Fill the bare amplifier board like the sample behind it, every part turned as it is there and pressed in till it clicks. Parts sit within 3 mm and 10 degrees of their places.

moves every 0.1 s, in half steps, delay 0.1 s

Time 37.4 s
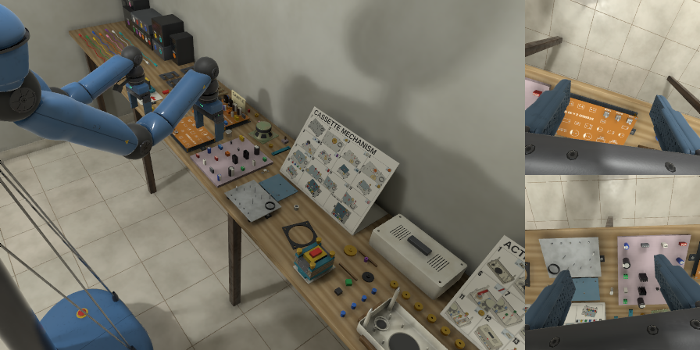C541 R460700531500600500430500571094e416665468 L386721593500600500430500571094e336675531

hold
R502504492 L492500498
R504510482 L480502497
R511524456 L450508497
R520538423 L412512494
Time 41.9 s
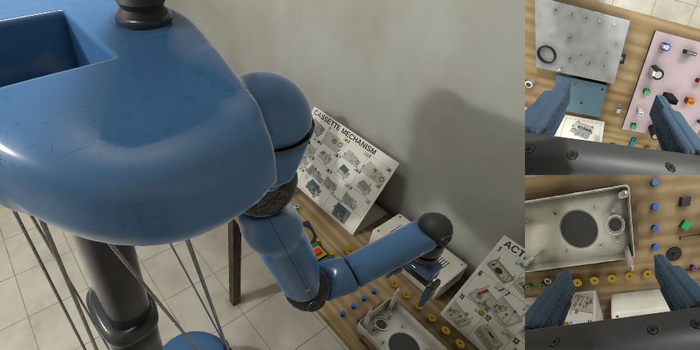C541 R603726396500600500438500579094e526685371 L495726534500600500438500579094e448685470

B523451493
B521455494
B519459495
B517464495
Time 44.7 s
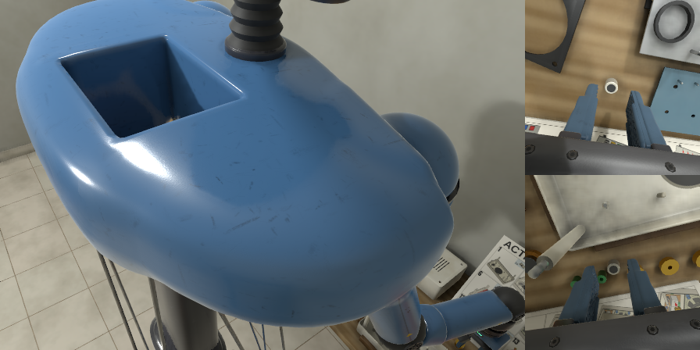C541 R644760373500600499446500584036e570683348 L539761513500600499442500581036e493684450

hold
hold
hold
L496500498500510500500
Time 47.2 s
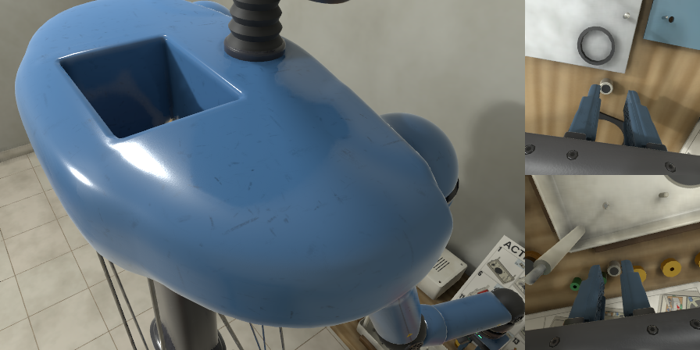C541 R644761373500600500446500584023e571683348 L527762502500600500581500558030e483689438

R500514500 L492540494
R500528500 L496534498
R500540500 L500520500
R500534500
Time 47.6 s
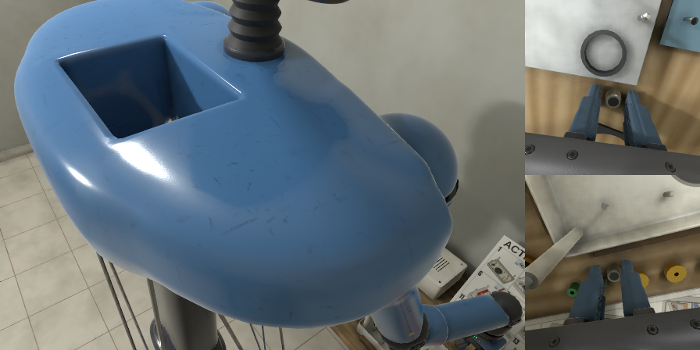C541 R644766373500600500446500584023e572682349 L526770501500600500581500558030e483689438

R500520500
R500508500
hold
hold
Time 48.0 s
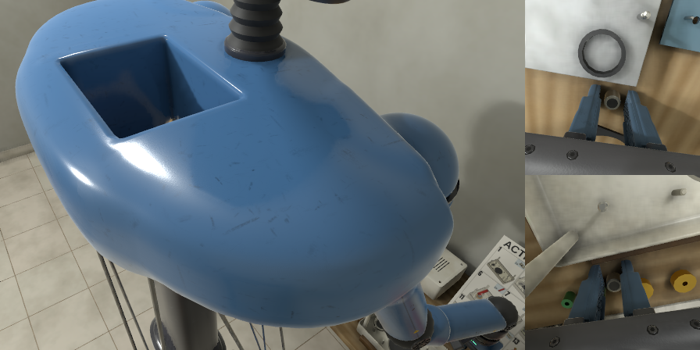C541 R644770373500600500446500584023e574681350 L526770501500600500581500558030e483689438

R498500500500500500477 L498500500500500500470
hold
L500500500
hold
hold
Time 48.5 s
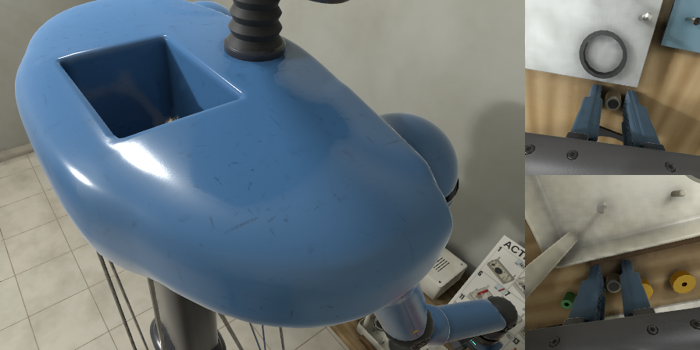C541 R644770373500600500446500584018e574681350 L526770501500600500581500558020e483689438

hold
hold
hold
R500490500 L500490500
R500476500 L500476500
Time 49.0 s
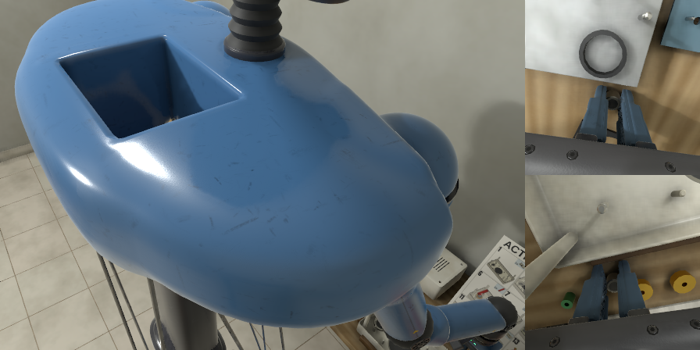C541 R644770373500600500446500584017e574681350 L526770501500600500581500558016e483689438

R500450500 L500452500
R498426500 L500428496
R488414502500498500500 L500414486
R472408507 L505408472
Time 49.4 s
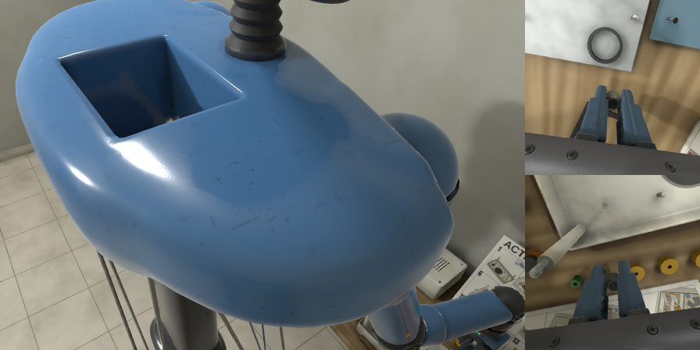C541 R644757373500600500446500584017e570683348 L526757501500600500581500558016e481689436

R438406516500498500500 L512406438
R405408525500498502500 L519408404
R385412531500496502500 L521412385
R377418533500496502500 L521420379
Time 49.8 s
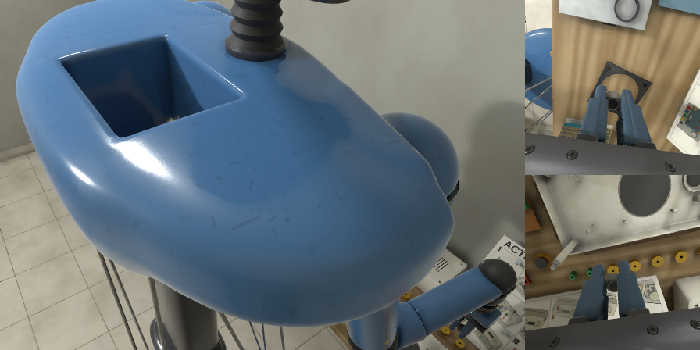C541 R628737377501600500445501583017e557687346 L529737485500600501581500558016e477690428

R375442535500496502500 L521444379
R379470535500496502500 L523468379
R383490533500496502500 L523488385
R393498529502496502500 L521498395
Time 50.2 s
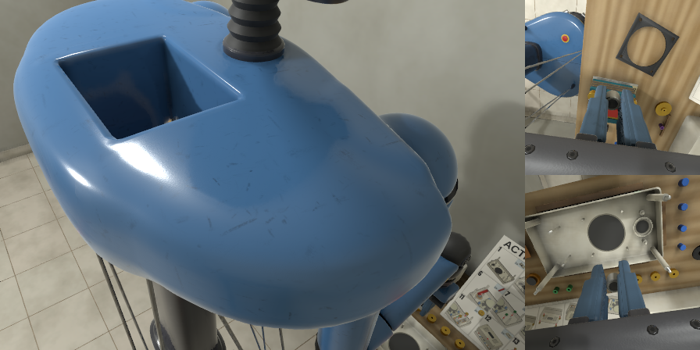C541 R598726386501600499442501581017e538690338 L535726456500600501581500558016e466690421

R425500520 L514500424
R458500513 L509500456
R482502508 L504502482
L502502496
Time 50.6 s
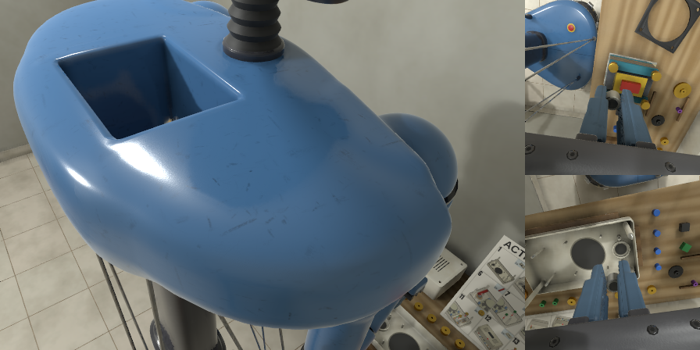C541 R587726389500600500441500581017e534690334 L537726445500600500581500558016e464690421

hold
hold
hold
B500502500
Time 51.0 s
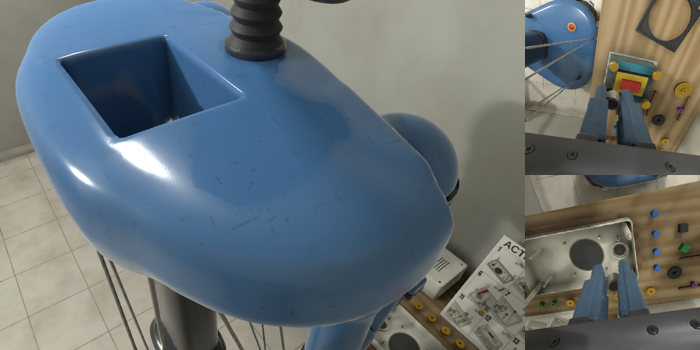C541 R587726389500600500441500581017e533690334 L537726445500600500581500558016e464690421

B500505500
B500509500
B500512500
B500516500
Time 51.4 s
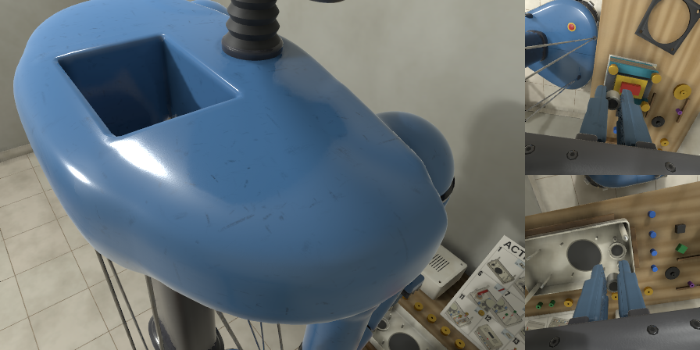C541 R586726391500600501441499581017e532690335 L535726446500600500581500558016e463690423

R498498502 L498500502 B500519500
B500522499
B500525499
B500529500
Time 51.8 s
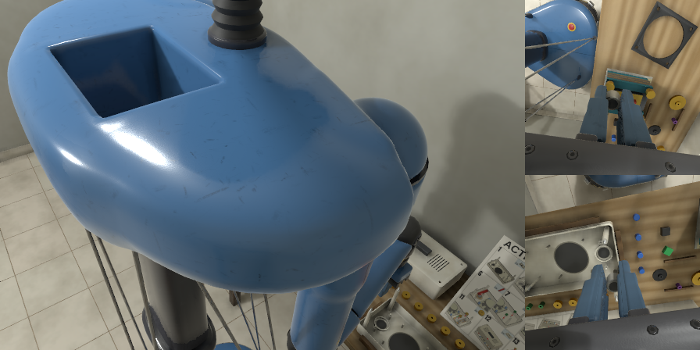C541 R580726398500600500441500581017e527690342 L530726454500600500581500558016e458690430

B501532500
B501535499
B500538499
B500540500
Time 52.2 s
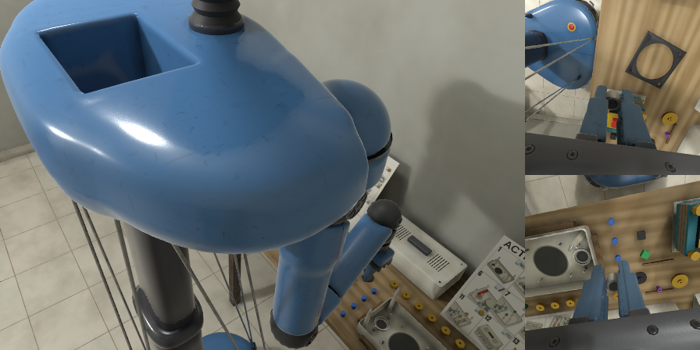C541 R572726410500600500441500581017e519690353 L522726466500600500581500558016e450690441

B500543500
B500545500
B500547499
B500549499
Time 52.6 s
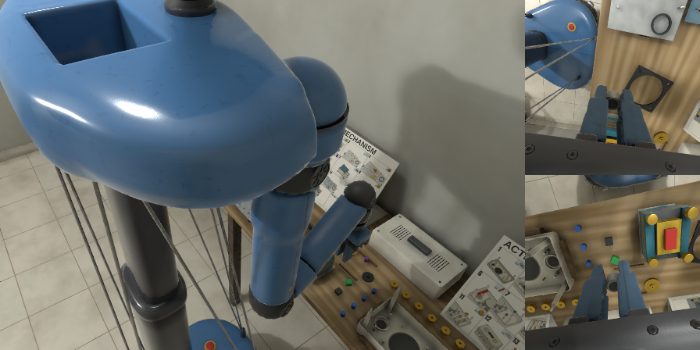C541 R559726428500600500441500581017e505690373 L509726484500600500581500558016e436690461

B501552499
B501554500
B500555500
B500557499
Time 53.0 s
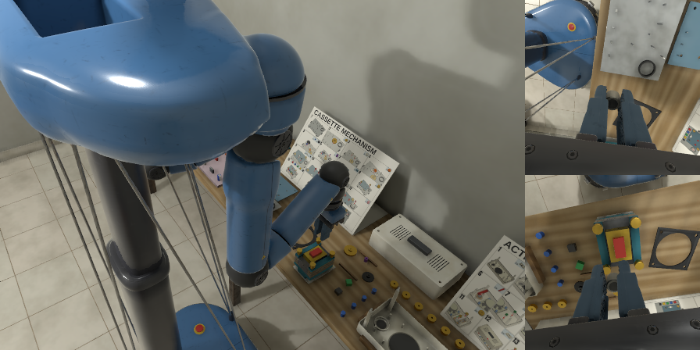C541 R547726445500600500441500581017e495690387 L497726501500600500582500558016e426690476

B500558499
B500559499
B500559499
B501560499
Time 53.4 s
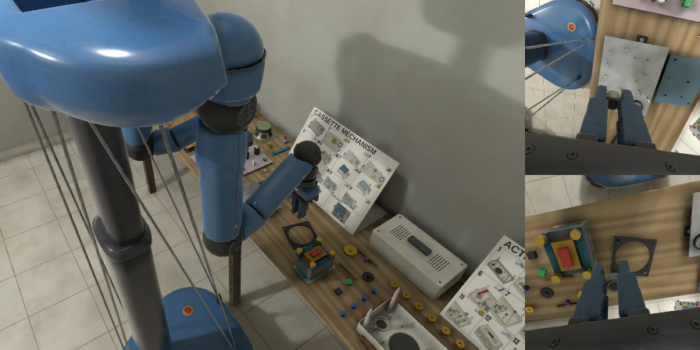C541 R532726466500600500442500581017e480690408 L482726522500600500582500558016e411690497

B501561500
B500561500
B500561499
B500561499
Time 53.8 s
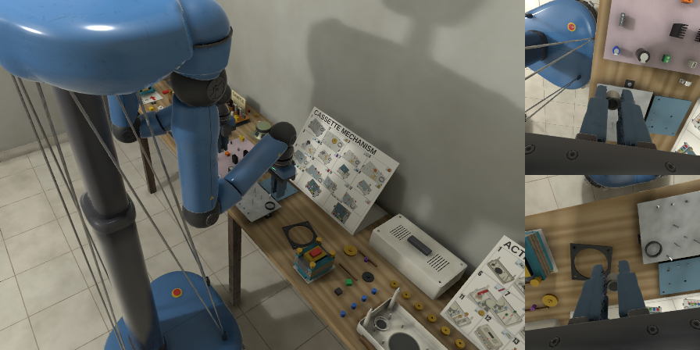C541 R516726488500600500442500581017e464690431 L467726544500600500582500558016e395690519

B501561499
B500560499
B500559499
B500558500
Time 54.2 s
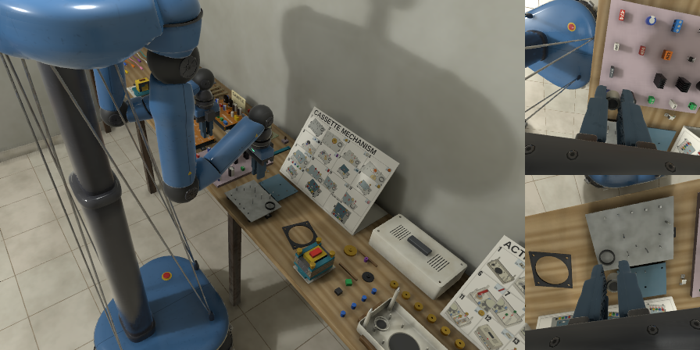C541 R501726510500600500442500582017e448690453 L451726566500600500582500557016e380690541

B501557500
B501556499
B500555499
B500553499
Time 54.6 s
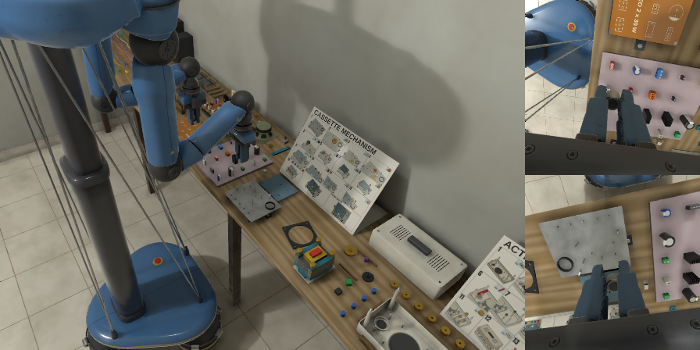C541 R486726531500600500442500582017e434690474 L437726587500600500582500557016e365690562

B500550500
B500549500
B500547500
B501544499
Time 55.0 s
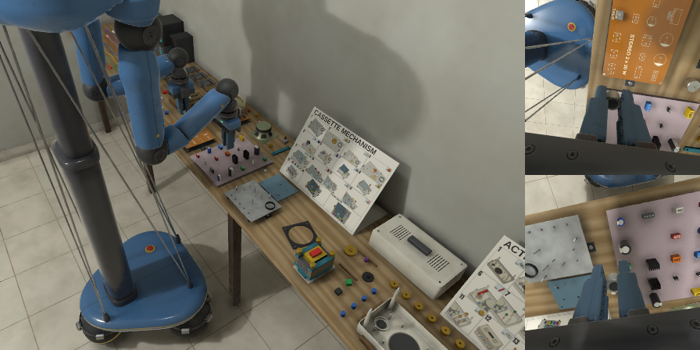C541 R473726549500600500442500582017e420690492 L424726605500600500582500557016e352690581

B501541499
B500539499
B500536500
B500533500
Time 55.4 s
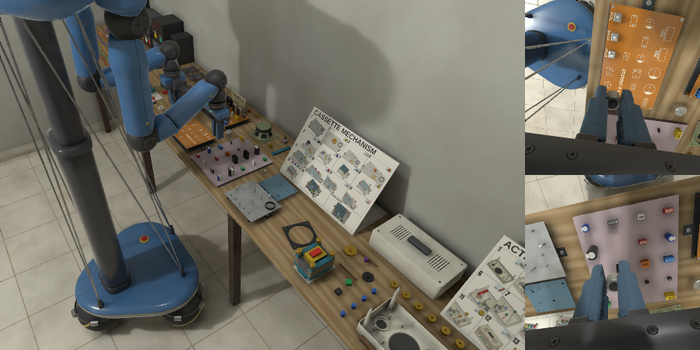C541 R463726564500600500443500582017e409690508 L414726620500600500582500557016e341690597

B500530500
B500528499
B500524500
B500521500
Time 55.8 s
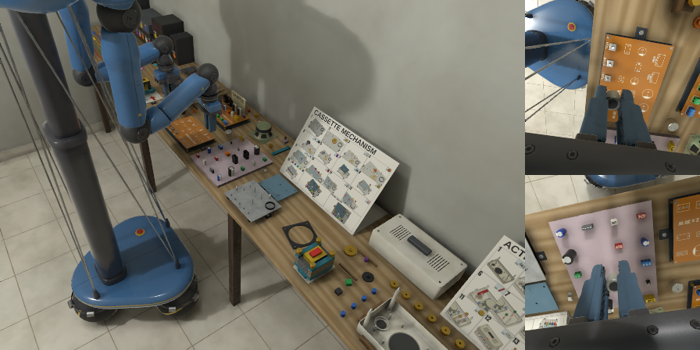C541 R455726574500600500443500582017e402690519 L406726631500600500582500557016e334690608

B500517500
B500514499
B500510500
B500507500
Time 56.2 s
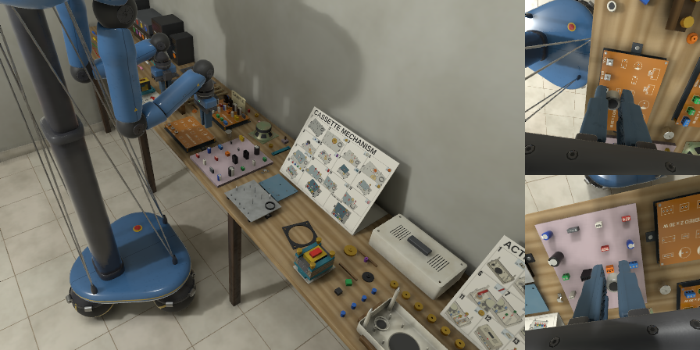C541 R451726581500600500443500582017e396690527 L402726638500600500582500557016e328690616

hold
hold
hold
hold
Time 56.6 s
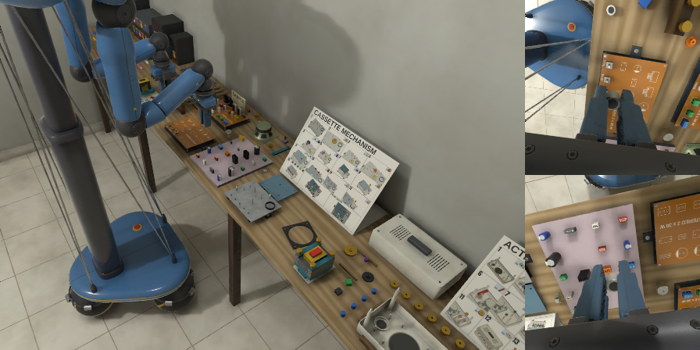C541 R451726581500600500443500582017e396690527 L402726638500600500582500557016e328690616

hold
hold
L498508500
L498556498
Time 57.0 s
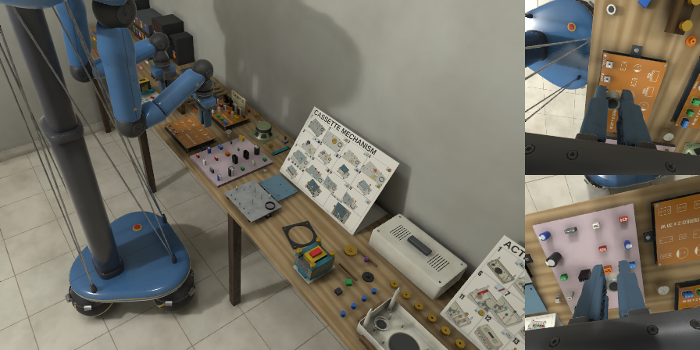C541 R451726581500600500443500582017e396690527 L402726638500600500582500557016e328690616

L498610494500498500500
L496636492
L496634492500498498500
L496590494
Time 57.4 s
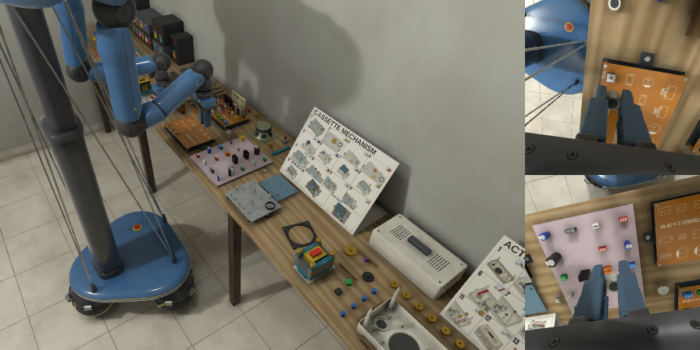C541 R451726581500600500443500582017e396690527 L401750637499600500582501558016e325689615

L498538498
L500510500
hold
hold
